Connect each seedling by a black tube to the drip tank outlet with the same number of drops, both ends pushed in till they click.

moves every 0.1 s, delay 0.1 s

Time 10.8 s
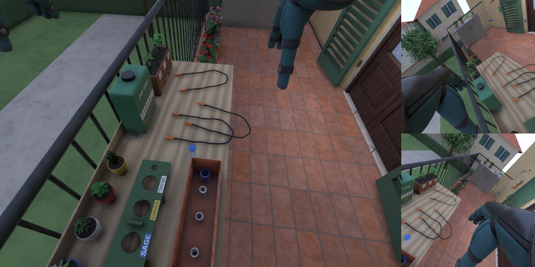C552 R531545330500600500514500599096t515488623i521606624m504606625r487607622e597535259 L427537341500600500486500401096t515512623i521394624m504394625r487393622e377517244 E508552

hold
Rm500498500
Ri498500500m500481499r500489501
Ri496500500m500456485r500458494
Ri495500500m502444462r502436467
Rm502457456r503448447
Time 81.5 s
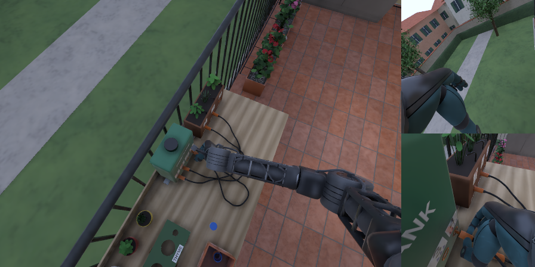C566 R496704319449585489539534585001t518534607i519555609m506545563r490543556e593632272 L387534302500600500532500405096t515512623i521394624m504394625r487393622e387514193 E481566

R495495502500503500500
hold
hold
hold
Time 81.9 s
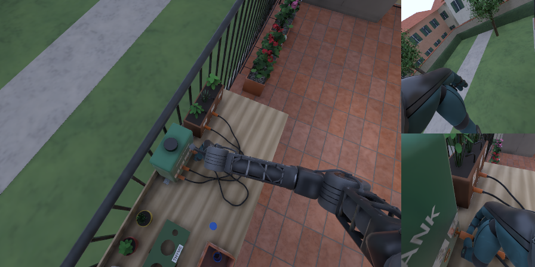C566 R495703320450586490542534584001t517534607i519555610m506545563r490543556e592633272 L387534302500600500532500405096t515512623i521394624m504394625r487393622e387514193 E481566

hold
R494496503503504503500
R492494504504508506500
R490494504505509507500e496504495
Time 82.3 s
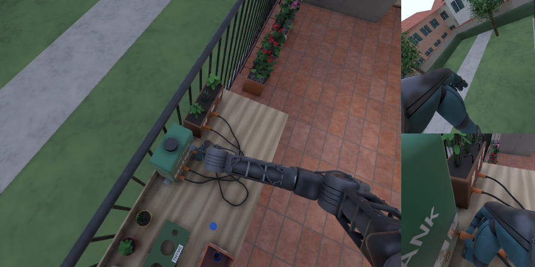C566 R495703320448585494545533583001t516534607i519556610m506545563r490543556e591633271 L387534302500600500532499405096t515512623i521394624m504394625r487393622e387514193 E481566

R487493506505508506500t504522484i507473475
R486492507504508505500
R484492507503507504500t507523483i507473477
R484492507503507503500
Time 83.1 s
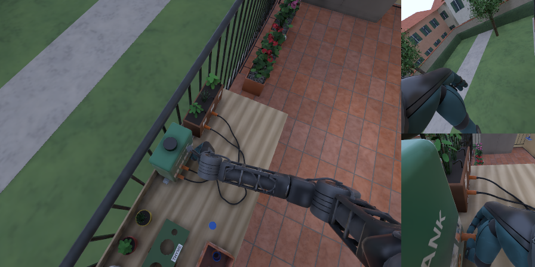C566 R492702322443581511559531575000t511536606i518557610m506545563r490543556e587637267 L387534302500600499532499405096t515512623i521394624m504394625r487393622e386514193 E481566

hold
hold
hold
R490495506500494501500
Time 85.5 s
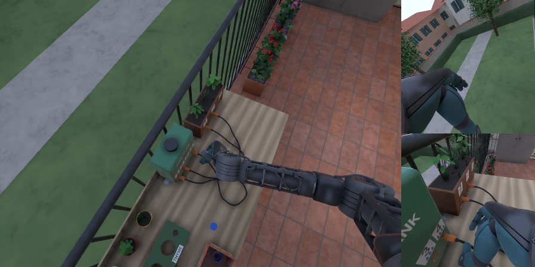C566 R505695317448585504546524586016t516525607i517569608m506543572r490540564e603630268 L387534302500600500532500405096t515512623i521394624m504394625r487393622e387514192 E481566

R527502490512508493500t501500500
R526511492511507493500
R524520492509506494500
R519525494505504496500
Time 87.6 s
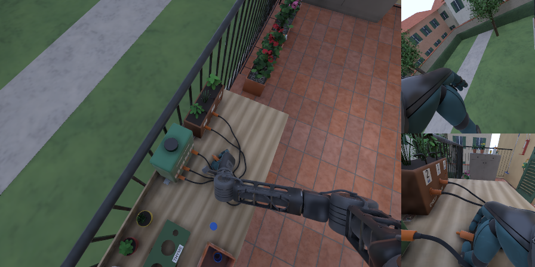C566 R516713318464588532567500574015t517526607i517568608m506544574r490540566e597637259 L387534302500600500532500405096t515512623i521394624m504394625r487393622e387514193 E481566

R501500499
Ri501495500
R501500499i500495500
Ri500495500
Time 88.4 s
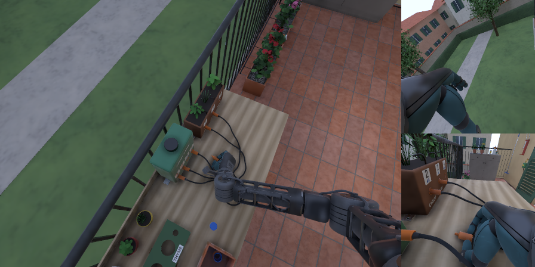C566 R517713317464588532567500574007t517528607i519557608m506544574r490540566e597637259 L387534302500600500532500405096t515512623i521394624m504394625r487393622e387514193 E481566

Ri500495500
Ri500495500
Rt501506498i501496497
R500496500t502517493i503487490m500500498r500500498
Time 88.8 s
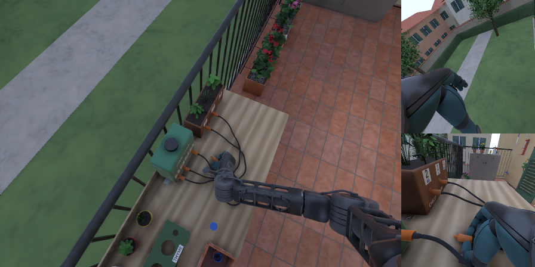C566 R517713317464588532567500574006t517527607i519553609m506544574r490540566e597637259 L387534302500600500532500405096t515512623i521394624m504394625r487393622e387514193 E481566

R500489500t503526486i505479482m500500497r500500497
R501478504500499501500t503527483i506476479
R502468510499497501500t503527482i506474478m500500497r500500497e515488510
R505464519498495502500m500500497r500500497e519483516
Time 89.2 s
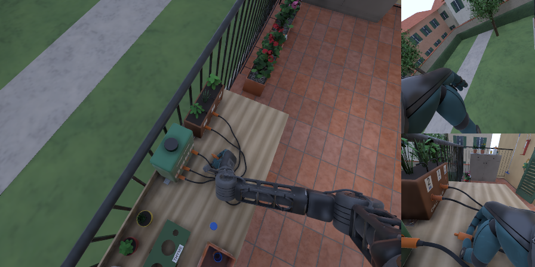C566 R517707318463588531566501575002t518532607i519555609m506544571r490540563e599636259 L387534302500600500532500405096t515512623i521394624m504394625r487393622e387514193 E481566

R508466530497494502500m500500497
R510476539497494502500i507473476m500500497r500501497
R511487547497495502500
R512495550497495502500m500500497r500501497
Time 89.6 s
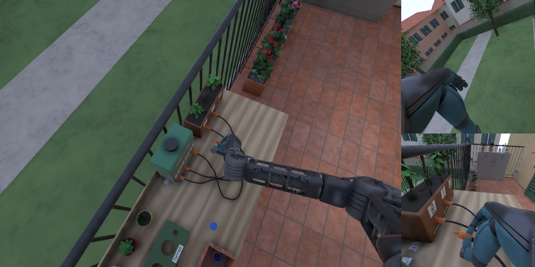C566 R520695332459588524560506580001t519534607i518555610m507544567r490541559e606629266 L387534302500600500532500405096t515512623i521394624m504394625r487393622e387515192 E481566

R513498551498495502500e501486520
R514498551498495502500m500500497r500501498e499486521
R513498551498496502500e496488520
R513498550498496502500
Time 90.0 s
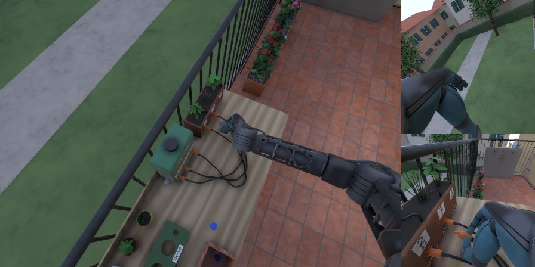C566 R525694353455587518554511584001t519534607i518555610m507544564r490542557e607623274 L387534302500600500532500405096t515512623i521394624m504394625r487393622e387514192 E481566

R513499550498495502500m500501499r500501499
R512503548498495502500
R509510545498496501500
R505517536498497501500
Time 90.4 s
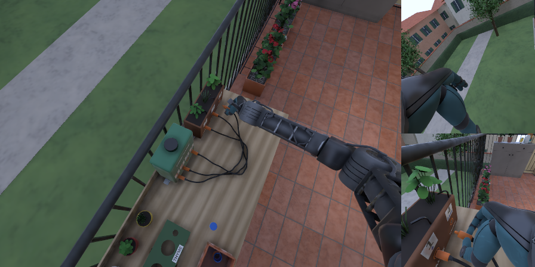C566 R530695373451586512547515587001t519534607i518555610m507545563r490543556e602620282 L387534302500600500532500405096t515512623i521394624m504394625r487393622e387514192 E481566

R502520526499497501500
R501517515
R500509506
hold
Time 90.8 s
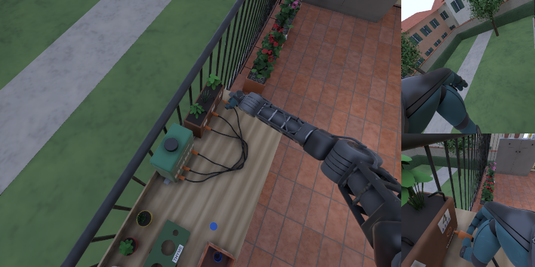C566 R531702383450586508544517588001t519534607i518555610m507545563r490543556e592620288 L387534302500600500532500405096t515512623i521394624m504394625r487393622e387514193 E481566

hold
R501500500
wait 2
R498501502499499500500
R495503503499498500500
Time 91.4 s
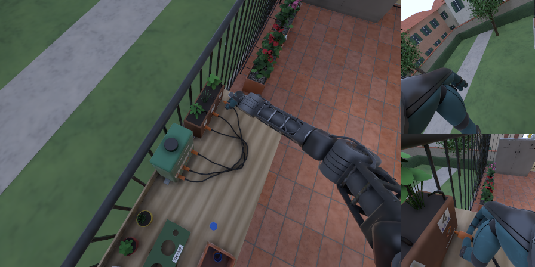C566 R531703383450586509544517588001t519534607i518555610m507545563r490543556e591620288 L387534302500600500532500405096t515512623i521394624m504394625r487393622e387514193 E481566

R493502504
R493501503500498500500
R495500503
R497500502
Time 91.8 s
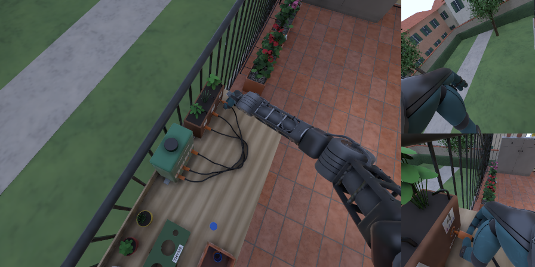C566 R529704384450586507542518589001t519534607i518555610m507545563r490543556e588620290 L387534302500600500532500405096t515512623i521394624m504394625r487393622e387514193 E481566

R498501501
R499501501
R500502502
hold
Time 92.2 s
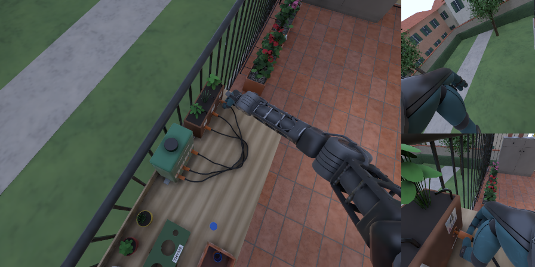C566 R528704385450586506542518589001t519534607i518555610m507545563r490543556e587620290 L387534302500600500532500405096t515512623i521394624m504394625r487393622e387514193 E481566

R498500501
R497498501500501500500
R496496502500503500500
R495495502500504500500
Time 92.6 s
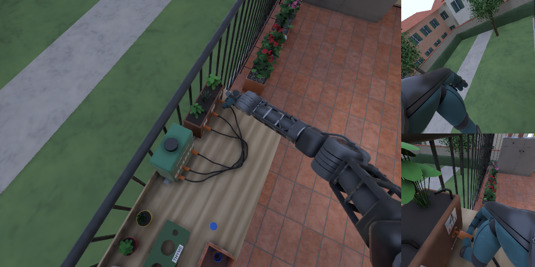C566 R528704385450586507542518589001t519534607i518555610m507545563r490543556e586620290 L387534302500600500532500405096t515512623i521394624m504394625r487393622e387514193 E481566

hold
R495497503
R496497503
hold
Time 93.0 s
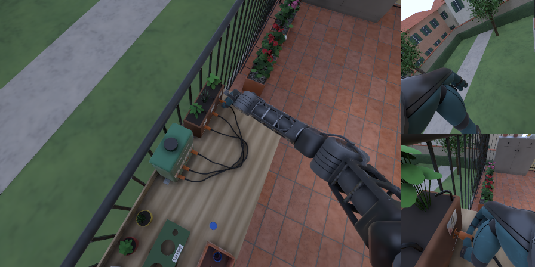C566 R528704385451587508546518587001t518534607i518555610m507545563r490543556e585620290 L387534302500600500532499405096t515512623i521394624m504394625r487393622e387514193 E481566

R495497503501500501500
R493495504501503502500e498498502
R491493505502505503500
R489493506502506503500
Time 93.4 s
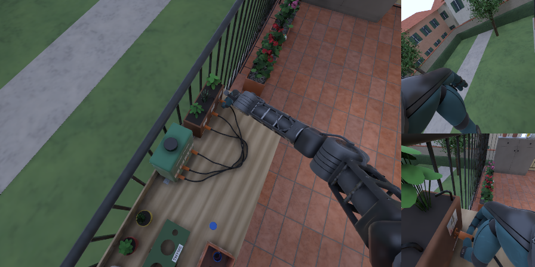C566 R527704385450586509547518586001t518534607i518555610m507545563r490543556e585620290 L387534302500600499532499405096t515512623i521394624m504394625r487393622e387514193 E481566

R487493507502506503500
R485492508503507504500
R483491509503507504500
R483492508503506504500
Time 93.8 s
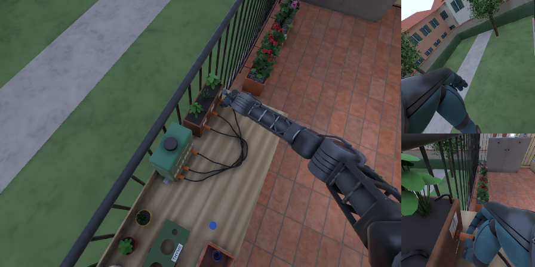C566 R526703386449585516555517582001t515534607i518556610m507545563r490543556e584621289 L387534302500600499532499405096t515512623i521394624m504394625r487393622e386514193 E481566

R482492509503505504500
R482492509502504503500
hold
hold
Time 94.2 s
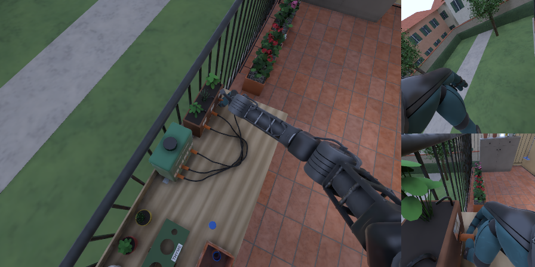C566 R524702387449583522561517577001t513535607i518556610m507545563r490543556e582623289 L387534302500600499532499405096t515512623i521394624m504394625r487393622e386514193 E481566

R489494507500494500500
R491495506499489498500
R493497506498487497500
R495498504497487497500
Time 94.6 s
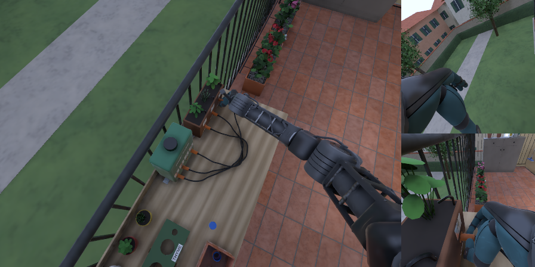C566 R525702387449584518556517581001t513535607i518556610m507545563r490543556e582622289 L387534302500600499532499405096t515512623i521394624m504394625r487393622e386514193 E481566

R499499502498489498500
R502501500499492499500
R503502499500495499500
R503502498
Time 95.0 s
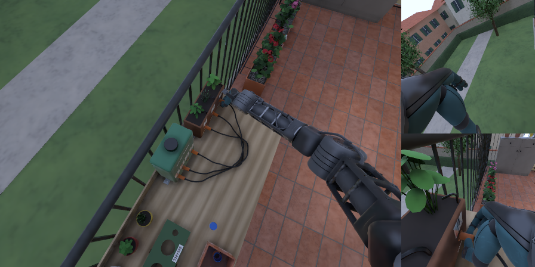C566 R525703386450586508544518588001t516534607i518556610m507545563r490543556e584620291 L387534302500600500532500405096t515512623i521394624m504394625r487393622e387514193 E481566

R503502498
R503502499499500500500
Rt502524481
hold
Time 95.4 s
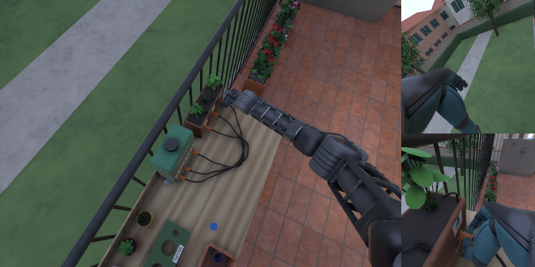C566 R526703386450586507542518589001t518534607i518556610m507545563r490543556e585620291 L387534302500600500532500405096t515512623i521394624m504394625r487393622e387515192 E481566

Rt501520488i505477483
R502501499t501507496i502491495
R501500500t500499500i500501500
Rt500496500i499503500
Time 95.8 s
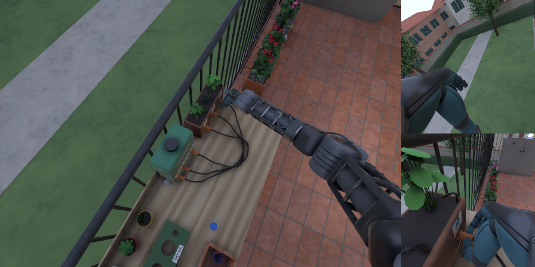C566 R526703386450586507542518589001t518534607i519556610m507545563r490543556e585620291 L387534302500600500532500405096t515512623i521394624m504394625r487393622e387515192 E481566

R501500500t500494501i499505500
R504493498t499484500i498518498m500499505r500498504
R509484495t497481502i498521497m500500506r500499505
R517475492t497488499i498516498m500500506r500499505e534490496
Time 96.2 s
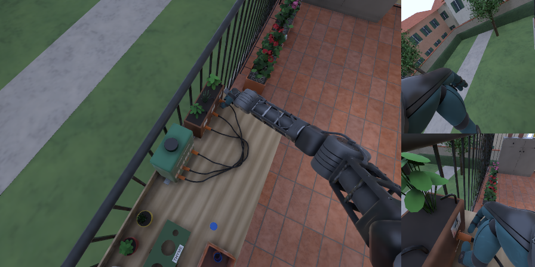C566 R527701385450586506542518589018t517523608i517568609m507544565r490542558e586619291 L387534302500600500532500405096t515512623i521394624m504394625r487393622e387515193 E481566

R523470489t499497499i499506499m500500506r500499506e541485494
R529465486m500499505
R532462483r500499504
R534461482m500500502
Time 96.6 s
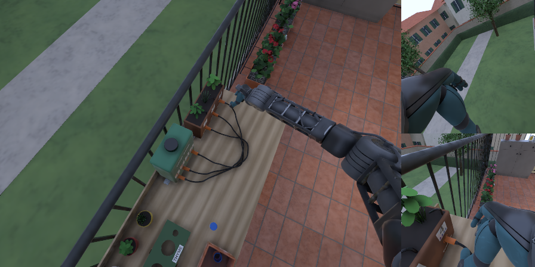C566 R537688381450586507542518589030t516516607i516578608m507544573r490541564e602614288 L387534302500600500532500405096t515512623i521394624m504394625r487393622e387515192 E481566

R532463484
R525470487
R518479490
R509489495
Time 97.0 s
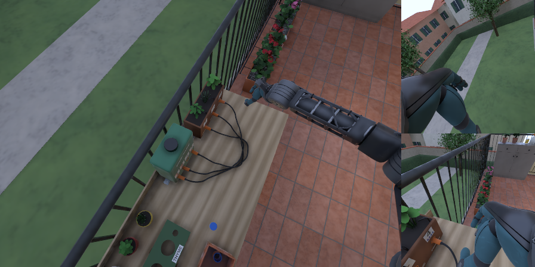C566 R549674374450586507543518589030t516516607i516578608m507544574r490540566e619604282 L387534302500600500532500405096t515512623i521394624m504394625r487393622e387515192 E481566

hold
hold
hold
hold
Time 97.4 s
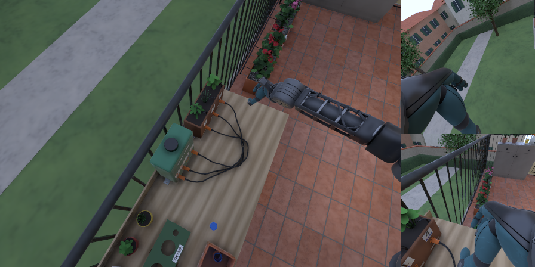C566 R551672374450586506542518589030t516516607i516578608m507544574r490540566e622602281 L387534302500600500532500405096t515512623i521394624m504394625r487393622e387514193 E481566

hold
hold
hold
hold
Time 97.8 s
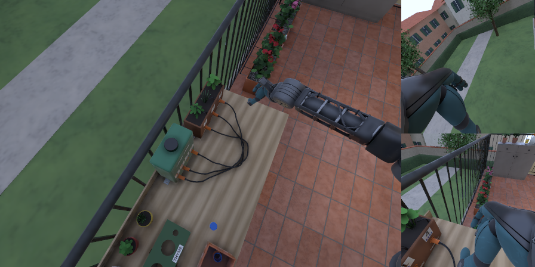C566 R551672374450586506542518589030t516516607i516578608m507544574r490540566e622602281 L387534302500600500532500405096t515512623i521394624m504394625r487393622e387514193 E481566

hold
hold
hold
hold
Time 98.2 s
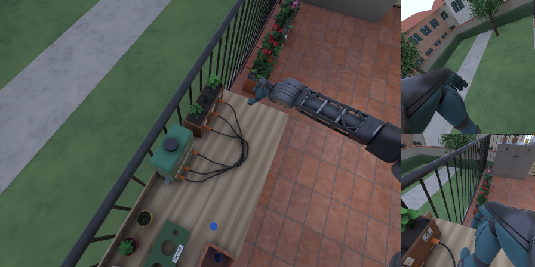C566 R551672374450586506542518589030t516516607i516578608m507544574r490540566e622602281 L387534302500600500532500405096t515512623i521394624m504394625r487393622e387514193 E481566

done
